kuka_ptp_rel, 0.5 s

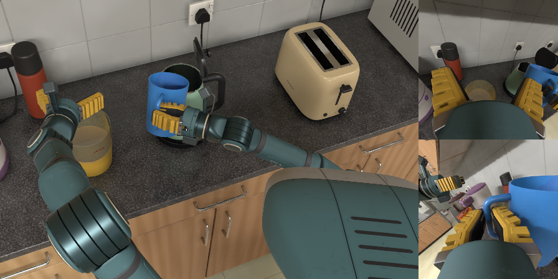R joints 26 99 93 105 56 -27 37, 580 197 278, 38 92 0, 88 -36 -31, 8. L joints -7 5 -36 114 107 32 43, 586 394 351, 96 -13 -26, -14 -99 0, 87. Torso joints 103. Camera -215 230 1219, 60 -12 -79, -12 -99 7

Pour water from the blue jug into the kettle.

R: PTP_REL {A1 13.71, A2 -3.08, A3 -7.78, A4 10.60, A5 -2.11, A6 7.06, A7 -11.41}
R: GRIP(2.8)
L: PTP_REL {A1 0.12, A2 0.15, A3 -0.08, A4 0.13, A5 0.30, A6 0.28, A7 -0.34}
SET_torso({t1 1.7})
